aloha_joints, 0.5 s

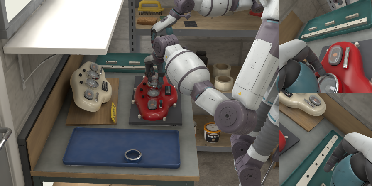R joints -11 52 8 129 41 -61 17, 464 -390 120, 0 0 -100, 98 18 0, 23, tips 21 28 153, 23 88 155, 8 54 93. L joints 33 23 -49 117 30 -73 3, 492 -83 74, 1 0 -100, -57 82 0, 38, tips 22 -18 153, 22 -97 154, 9 -56 78. Torso joints 539. Base. Camera 451 1592 925, 6 -88 -48, -100 -6 -1
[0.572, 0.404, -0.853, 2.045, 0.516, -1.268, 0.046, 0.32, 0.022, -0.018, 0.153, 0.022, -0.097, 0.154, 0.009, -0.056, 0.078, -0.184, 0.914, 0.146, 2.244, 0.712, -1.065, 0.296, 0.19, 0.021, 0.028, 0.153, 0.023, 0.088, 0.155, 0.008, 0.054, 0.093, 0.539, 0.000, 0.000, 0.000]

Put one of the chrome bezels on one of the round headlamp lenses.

[0.572, 0.404, -0.853, 2.045, 0.517, -1.268, 0.046, 0.33, 0.022, -0.017, 0.153, 0.021, -0.098, 0.155, 0.009, -0.056, 0.078, -0.184, 0.914, 0.146, 2.244, 0.712, -1.065, 0.297, 0.19, 0.021, 0.028, 0.153, 0.022, 0.088, 0.155, 0.008, 0.055, 0.093, 0.539, 0.000, 0.000, 0.000]
